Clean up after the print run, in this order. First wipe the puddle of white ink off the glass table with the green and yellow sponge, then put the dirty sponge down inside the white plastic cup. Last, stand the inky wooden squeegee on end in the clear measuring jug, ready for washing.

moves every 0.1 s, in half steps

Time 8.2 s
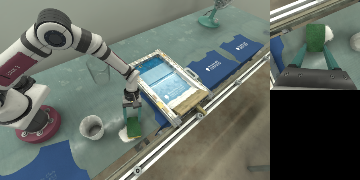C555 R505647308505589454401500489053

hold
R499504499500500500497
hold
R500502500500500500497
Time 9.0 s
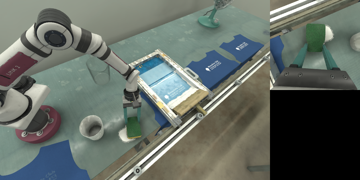C555 R505647308505589454401500489049

hold
R497502495
R492502485
R487502491
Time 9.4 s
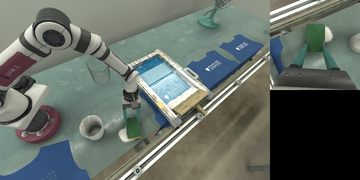C555 R504647306505589454401500489049

R485502505500500500497
R493504517
R504502525
R517502520501500501497
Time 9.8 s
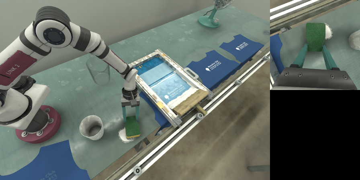C555 R504647310505588454401500489046

R524502506
R519502490
R504502480
R489502477
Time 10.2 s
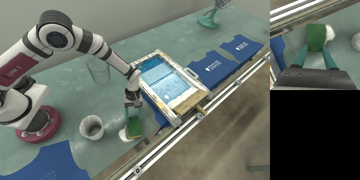C555 R506647308505589454401500489046

R479502479
R480502493
R484502512
R497502524
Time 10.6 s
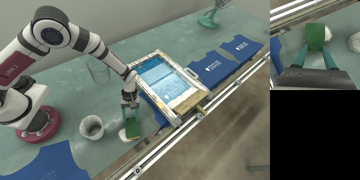C555 R503647308505589454401500489046

R509498526500500500497
R508488515
R494474500
R475474480
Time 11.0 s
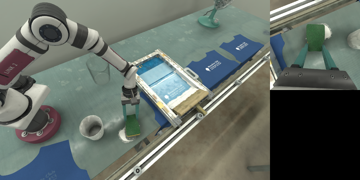C555 R503644310506589454401501489045

R455488463
R448502456
R450510460
R467518474
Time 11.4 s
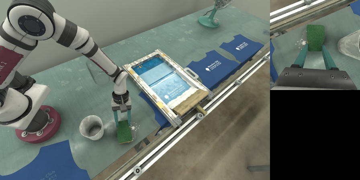C555 R493644302506589455401501489045

R485524487499502501497
R496520496
hold
hold
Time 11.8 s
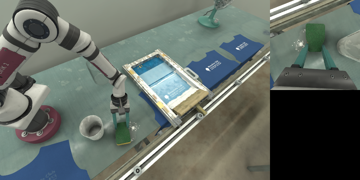C555 R492647301505589454401500490044

hold
hold
hold
hold
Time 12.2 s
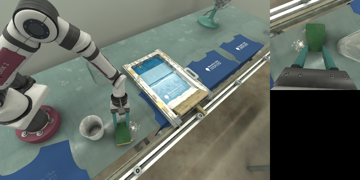C555 R492647301505589454401500489044

R508502500
R514502499
R509502490
R496502480
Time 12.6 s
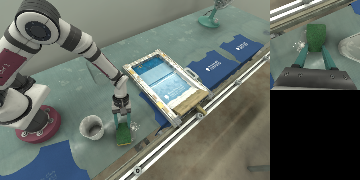C555 R494647300505589454401500490044

R484502485
R476502500
R481502518
R492502527
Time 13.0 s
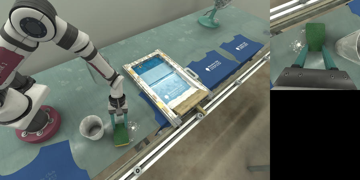C555 R490647301505589454401501489044

R509502526
R521502519
R526502501
R522502485
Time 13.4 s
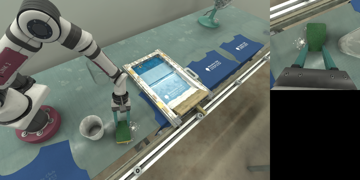C555 R494647303505589454401500490044

R510502474
R496502472
R482502481
R474502496
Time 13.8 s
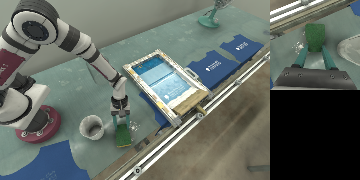C555 R492647298505589454401500489044

R480502517
R492502536
R510502549
R529502555
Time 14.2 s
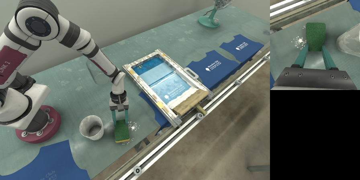C555 R492647306505588454401500489044

R548502545
R560502529
R564502506
R560500487
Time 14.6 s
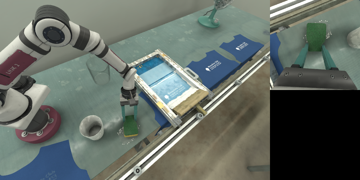C555 R503647310504589454401499490044

R522502472
R481502461
R455502457
R445502459
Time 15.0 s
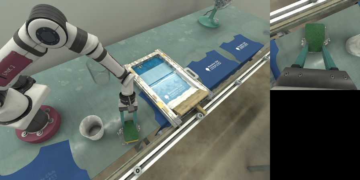C555 R500647302505589454401501489044

R444502479
R448502504
R471502533
R497502551
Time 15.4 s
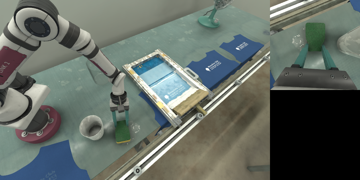C555 R492647305506589454401501489044

R527502551
R550502540
R563502519
R564502500
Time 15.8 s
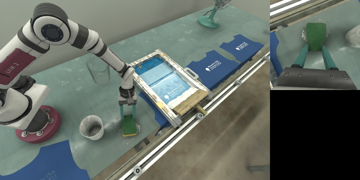C555 R502647311504589454401500490044

R541500481
R514500467
R481502459
R456502459
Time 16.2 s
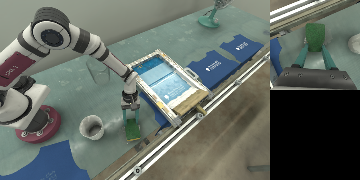C555 R502647304505589454401500490044

R445502459
R441502467
R447502496
R459502528
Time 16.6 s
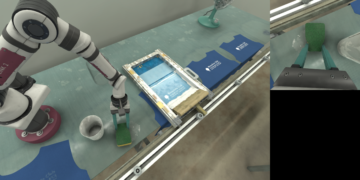C555 R492647301506589454401501489044

R485502550
R512502556
R538502550
R556502536
